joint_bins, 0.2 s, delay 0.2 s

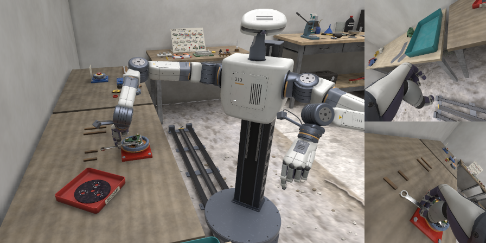R joints 101 54 -117 87 -99 108 -25, 499 -454 75, -4 -3 -100, -57 -82 4, 8, tips 15 36 124, 23 59 125, 6 59 126, -11 43 56, -22 42 51. L joints 65 70 -56 125 64 -75 43, 499 270 163, 0 0 -100, -99 17 0, 32, tips 15 -14 124, 15 -79 126, 6 -43 74, -9 -40 66, -21 -39 60. Torso joints 612. Base. Camera 1263 345 705, -77 -47 -44, -52 86 -1

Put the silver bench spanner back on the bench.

130 127 129 125 128 130 125 0 128 128 128 128 128 128 128 128 128 128 128 128 128 128 128 128 128 128 128 128 128 128 85 128 128 128 128 128 128 128 128 128 128 128 128 128 128 128 128 128 128 128
